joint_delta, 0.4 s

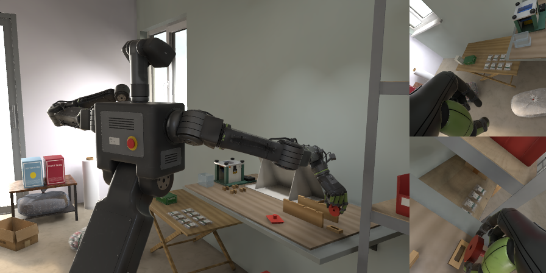R joints 61 54 -67 61 45 -91 121, 516 -558 105, 15 4 -99, -37 -92 -9, 28, tips 15 18 124, 15 76 126, 6 45 63, -10 42 56, -22 41 51. L joints 85 89 -56 144 78 -97 71, 330 328 352, 0 1 -100, -94 -34 0, 9, tips 15 -29 124, 15 -64 125, 7 -44 74, -10 -40 66, -22 -39 60. Torso joints 467. Base. Camera -859 -864 571, 82 55 -14, 56 -83 0

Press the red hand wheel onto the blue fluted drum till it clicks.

R482623502718505545347485t500513498i502486498m500500500r499501499l500500500 L500500500499500500500499t500500500i500500500m500500500r500500500l500499499 B500500500
